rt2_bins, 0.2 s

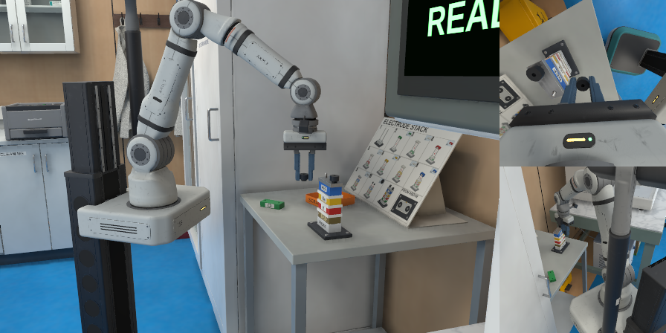R 530 6 157, -1 -1 -100, -96 -28 1, 23. Base. Camera 776 -1106 430, -33 92 -21, 94 34 -2

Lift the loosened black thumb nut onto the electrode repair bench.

0 124 126 108 128 127 55 220 128 128 128
